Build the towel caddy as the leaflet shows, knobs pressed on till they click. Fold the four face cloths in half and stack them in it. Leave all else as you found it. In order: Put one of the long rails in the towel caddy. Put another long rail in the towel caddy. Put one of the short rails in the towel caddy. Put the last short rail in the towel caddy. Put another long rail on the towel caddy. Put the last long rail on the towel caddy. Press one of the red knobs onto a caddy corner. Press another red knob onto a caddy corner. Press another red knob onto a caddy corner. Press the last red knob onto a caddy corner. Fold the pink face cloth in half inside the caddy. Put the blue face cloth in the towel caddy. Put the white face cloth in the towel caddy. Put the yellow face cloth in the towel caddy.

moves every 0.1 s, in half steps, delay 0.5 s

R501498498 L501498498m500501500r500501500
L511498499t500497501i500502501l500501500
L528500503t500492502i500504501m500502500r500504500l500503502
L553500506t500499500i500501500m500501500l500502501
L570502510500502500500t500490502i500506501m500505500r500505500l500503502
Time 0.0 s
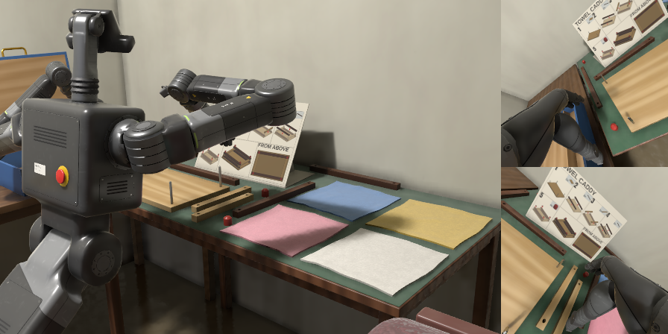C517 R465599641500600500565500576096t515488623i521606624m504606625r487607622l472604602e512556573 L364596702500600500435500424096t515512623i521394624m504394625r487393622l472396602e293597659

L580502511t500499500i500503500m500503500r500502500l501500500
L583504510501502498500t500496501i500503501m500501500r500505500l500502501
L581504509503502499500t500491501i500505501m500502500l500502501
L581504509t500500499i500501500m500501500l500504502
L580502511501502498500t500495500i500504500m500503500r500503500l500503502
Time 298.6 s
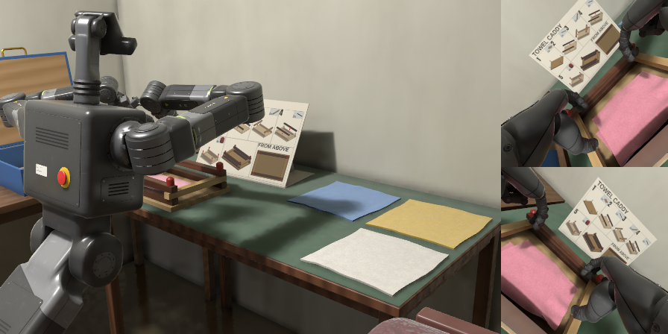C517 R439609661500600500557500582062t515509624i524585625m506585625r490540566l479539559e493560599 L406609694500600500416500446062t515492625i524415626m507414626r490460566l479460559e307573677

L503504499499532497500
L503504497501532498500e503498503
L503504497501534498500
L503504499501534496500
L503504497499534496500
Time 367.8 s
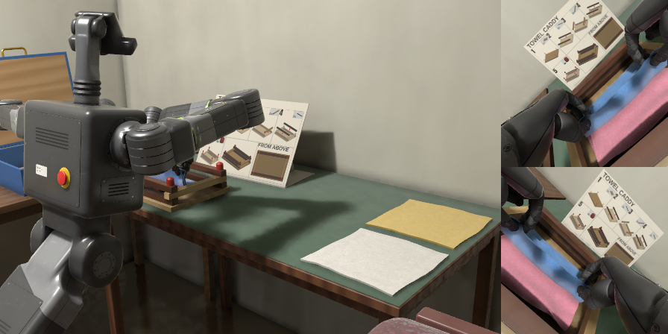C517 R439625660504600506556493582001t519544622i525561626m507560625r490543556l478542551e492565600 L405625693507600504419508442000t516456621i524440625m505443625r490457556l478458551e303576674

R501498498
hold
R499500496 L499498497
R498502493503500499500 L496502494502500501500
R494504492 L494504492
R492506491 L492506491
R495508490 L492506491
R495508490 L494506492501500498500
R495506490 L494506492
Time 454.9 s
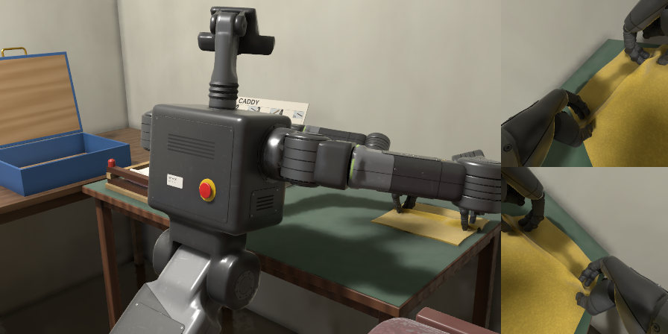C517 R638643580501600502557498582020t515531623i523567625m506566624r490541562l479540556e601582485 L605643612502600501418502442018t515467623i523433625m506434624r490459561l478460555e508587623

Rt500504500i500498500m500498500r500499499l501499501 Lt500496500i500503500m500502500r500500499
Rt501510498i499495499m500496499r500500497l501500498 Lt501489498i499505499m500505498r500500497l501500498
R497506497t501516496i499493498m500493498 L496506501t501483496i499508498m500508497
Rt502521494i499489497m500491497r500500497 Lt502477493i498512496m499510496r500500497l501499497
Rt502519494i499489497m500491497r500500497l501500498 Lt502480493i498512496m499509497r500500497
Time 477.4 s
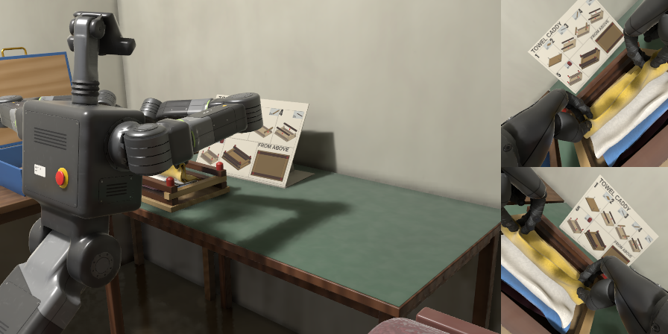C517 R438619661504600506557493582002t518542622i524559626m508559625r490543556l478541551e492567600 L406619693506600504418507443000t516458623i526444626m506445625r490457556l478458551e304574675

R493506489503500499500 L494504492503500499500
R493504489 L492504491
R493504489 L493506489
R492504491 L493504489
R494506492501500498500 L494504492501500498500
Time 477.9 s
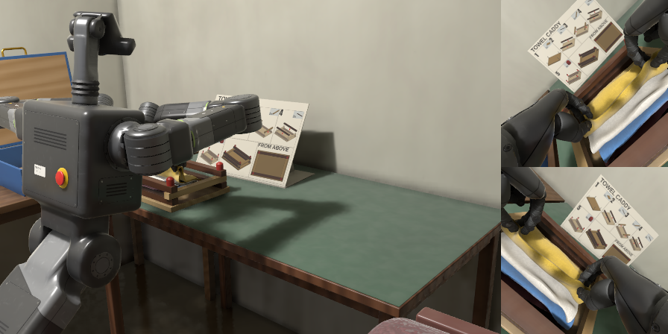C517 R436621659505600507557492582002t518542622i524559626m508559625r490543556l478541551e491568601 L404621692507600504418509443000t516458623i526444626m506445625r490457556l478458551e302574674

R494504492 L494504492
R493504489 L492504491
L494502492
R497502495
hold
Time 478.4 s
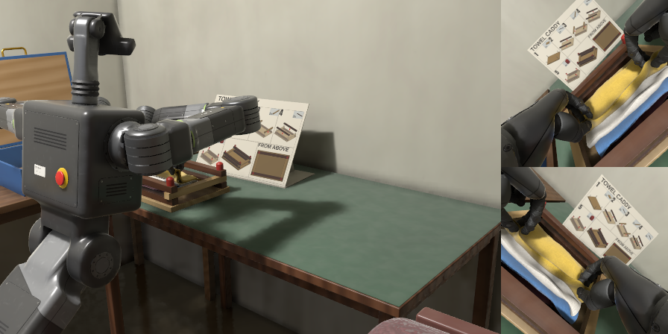C517 R435623657506600508557490582002t518542622i524559626m508559625r490543556l478541551e490569601 L402623690508600506418510444000t516458623i526444626m506445625r490457556l478458551e300575672

hold
hold
L501500498
R501500496 L501502498
R501502498t500516493i497488495m498489495r500500502l500500501 L499504497t501483493i495511496m499509496r500501502l500501501
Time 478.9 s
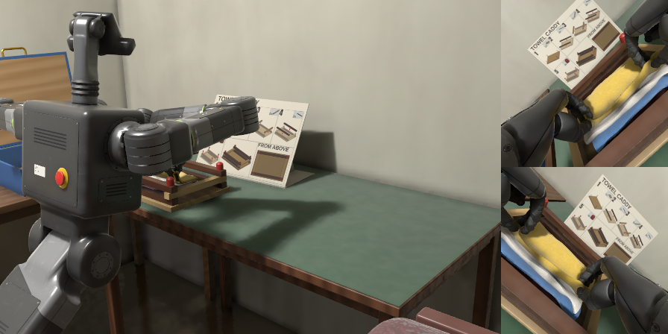C517 R433624656506599508557490581002t518542622i524559626m508559625r490543556l478541551e489569602 L401624689509599506418510444000t516458623i526444626m506445625r490457556l478458551e298575670

R501504498t498502499i498496498m498496498r501497504l500499503 Lt500496499i497504498m500502499r500502506l501501503
Rt497490502i499503500m499504500r500498508l500499505 Lt499510501i499494499m500493500l501502507
Rt498488502i500504500m499505500l501499504 L501498496t500511501i500493499m501492500r500501508l501502506
Rt498489502i500505500m500505500r500500505 Lt499512501i499493500m500492500
Rt499494501m500502500l500500502 Lt500506501i499496501m500496501r500501503l500501502
Rt500499500i500501500r500500502 L501498498t500501500i500499500m500499500r500500501l500500502
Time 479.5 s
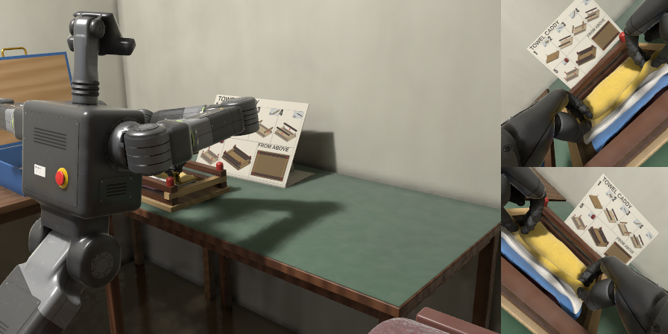C517 R433625656506599508557490582003t517541622i524559626m507559625r490543557l478541552e489570602 L401625689509599506418510444000t516459623i525443626m506445625r490458557l478459552e298575670

Rt500499500i500502500m500502500l500500502 Lt500502500i500498500m500498500
Rt500498500i500503500m500503500 Lt500502500i500497500
hold
Li500499500m500499500
Rt500498500i500502500m500502500l500499501 Lt500503500i500498500m500497500
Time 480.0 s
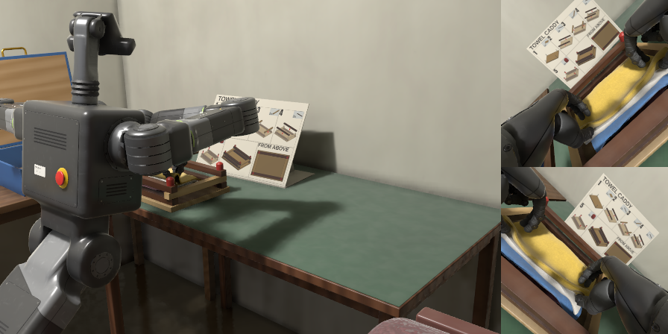C517 R433625656506599508557490582020t515529625i523564625m506564625r490540565l478540557e489570602 L401625689509599506418510444020t515471624i523436626m506436625r490460566l479461559e298575670

Rt500496500i500503500m500503500 Lt500504500i500497500m500496500
Rm500503500l501499501 Lt500503500m500497500
hold
Rt500498500i500502500m500502500 Lt500501500i500498500m500499500
hold
L501496498t500501500i500499500
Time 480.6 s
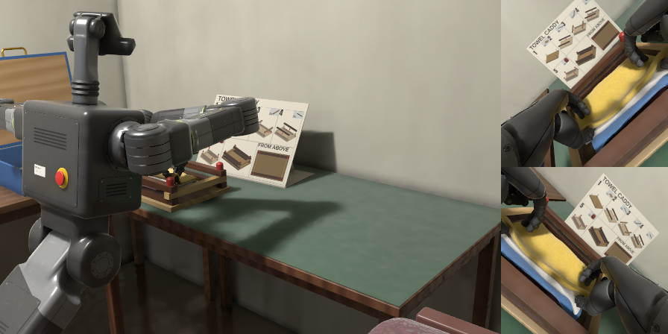C517 R433625656506599508557490582026t515527625i523567625m506567625r490540566l478539559e489570602 L401625689509599506418510444026t515474624i523432625m506432625r490460566l478461560e298575670

R501490496 L501488498
R501480496t501498500i500502500m500502500 L499480497t500503500i500498500m500498500
R501474496 L499476497499500502500
R501474496499500502500m500502500 L499474497m500498500
R501474498t500497500i500503500m500503500 L501474498t500503500i500497500m500497500
R503476499497500501500m500502500 L500474500499500502500i500498500
R503476499497500501500t500496500i500504500m500504500 L502474501499500504500t500504500i500496500m500496500
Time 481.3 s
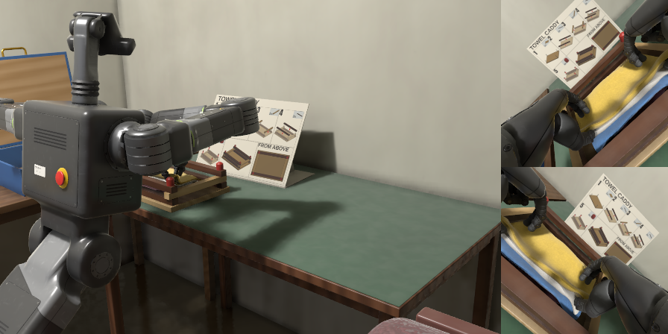C517 R433625656506599508557490582033t514523625i523571625m506571625r490540566l479539560e490570602 L401624689509599506418510444033t515477624i523429626m506429625r490460566l478461560e298575670

R504472499497500501500t500498500i500502500m500502500 L504472501t500502500i500498500m500498500
R506468502497500501500t500496500i500504500m500504500 L505470504497500501500t500504500i500496500m500496500
R507466504497500503500t500498500i500502500m500502500 L507466504497500503500t501502500i500498500m500498500
R510464507497500503500t500495500i500504500m500504500e504492495 L510462507496500505500t501505500i500496500m500495500
R514460509497500503500t500498500i500501500m500502500 L513460511496500505500t500502500i500498500m500498500
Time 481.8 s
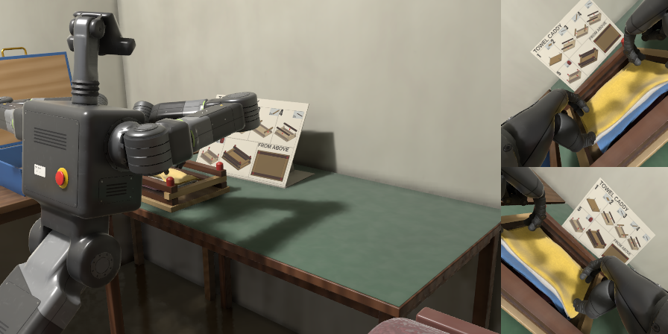C517 R434619656505600507557491582040t515520625i523575625m506575625r490540566l479539560e490566602 L401618689508600505418509443040t515481624i523425626m506426625r490460566l478461560e298574670

R518456514494500504500t500495500i500505500m500505500 L516456516496500505500t500505500i500495500m500495500
R520454517494500504500t500498500i500502500m500502500 L518454516498500506500t500502500i500498500m500498500
R515462513t500496500i500504500m500504500 L517462512498500506500t500504500i500496500m500496500
R510474507497500501500m500502500 L513474506i500498500m500498500e521484513
R504486501 L506484502e507490504
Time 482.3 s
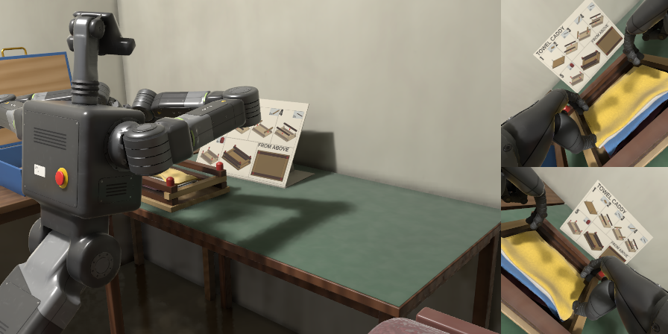C517 R435611657503600504557495582049t515515625i523579625m506579625r490540566l479539560e491563600 L402611691505600503418505443049t515485624i523421626m507421625r490460566l478461560e302573674

hold
hold
R501496498
hold
R506494494t500498500i500502500m500502500 L496496499500498500500t500502500i500498500m500498500
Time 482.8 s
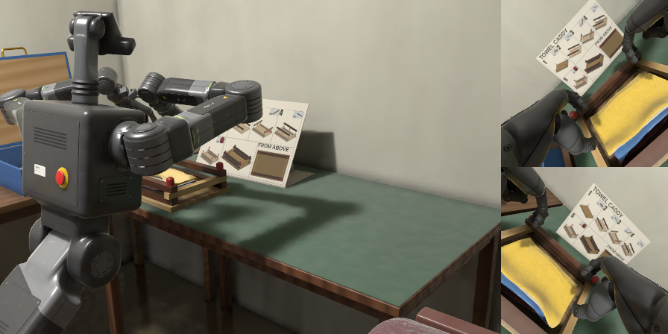C517 R439602661501600500557500582059t515510625i523584625m507584625r490540566l479539560e492559598 L406602694500600500418500443059t515490624i524416626m507416625r490460566l478461560e309571679

R515490486500502500500 L491490503
R525482474t500496500i500504500m500504500e520484477 L482482509500496500500t500504500i500496500m500496500
R536476467500504500500e528478467 L477474514500494500500
R541472463t500495500i500504500m500504500e531468457 L474472515500492500500t500505500i500496500m500496500
R542470461500504500500i500503500e528458452 L472470516500492500500t500503500
R542470461500504500500t500495500i500505500m500505500e529464450 L472470516500492500500t500505500i500496500m500495500
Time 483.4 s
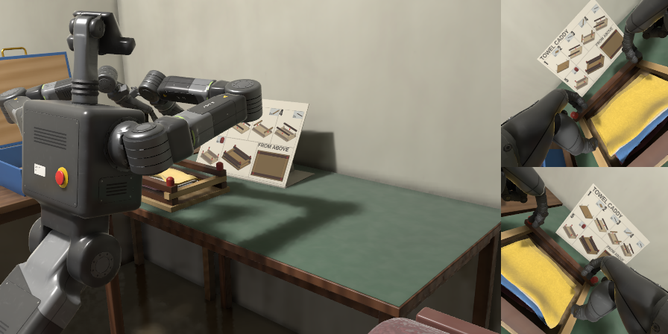C517 R440601661501600500557500582060t515509625i524584625m507585625r490540566l479539560e492558598 L406601695500600500418500443060t515491624i524415626m507415625r490460566l478461560e309570679

R542470461500504500500 L472470514500494500500
R544472462t500495500i500505500m500505500 L472472516499492502500t500505500i500495500m500495500
R544472462500504500500i500503500 L471472518500492500500
R543470464t500496500i500504500m500504500 L472470516502492501500t500504500i500495500m500496500
R541470463500504500500 L472470516502492501500t500503500
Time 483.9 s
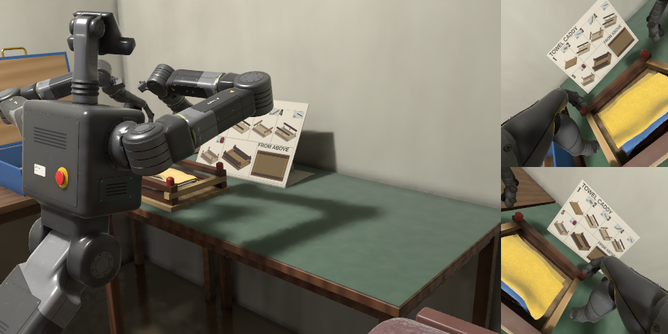C517 R448596653501600500560500580071t515504625i524590625m507590625r490540566l479539560e499552589 L400595699501600500421500438071t515496624i524410626m507410625r490460566l478461560e305570676

R542470461t500496500i500504500m500505500 L472470516500492500500t500504500i500496500m500495500
R542472461498504499500i500503500 L472472516500494500500t500503500
R542470461t501495499i500504500m500505500 L472472516500494500500t500504500i500496500m500495500
R542470461500504500500i500503500 L474470517500492500500
R542472461t500496499i500504499m500505500 L474470517499492502500t500504499i500496499m499496500
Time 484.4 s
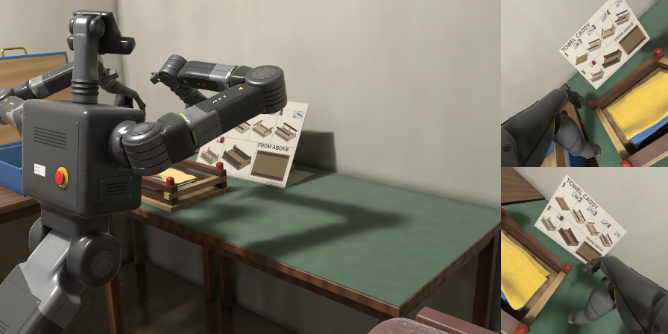C517 R459589644500600500562500578084t515498625i524596625m507596625r490540566l479539560e507548576 L392589704501600500426500433083t515502624i524404626m507404625r490460566l478461560e302569674

R544472462500504500500t500497499 L472472516501492503500
R538474466t500497499i500502499 L475476513502494501500t500503499i500497499m500497500
R527480475 L480480508m500498500
R516488484 L490486505500498500500
hold
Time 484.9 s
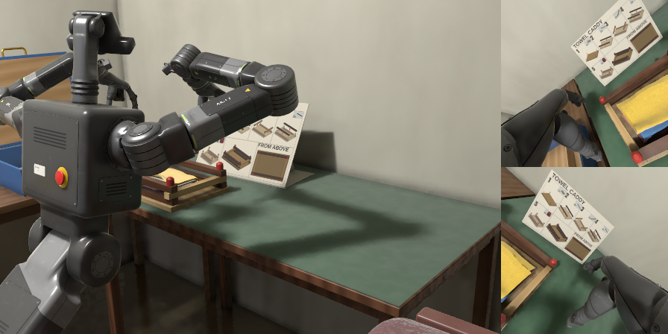C517 R470582635501600500565500576096t515492624i524603625m507602625r490540566l479539560e512547563 L385582708501600500430500429096t515508624i524398625m507398625r490460566l478461560e300569672

R503498497500502500500
L501498496
hold
hold
hold
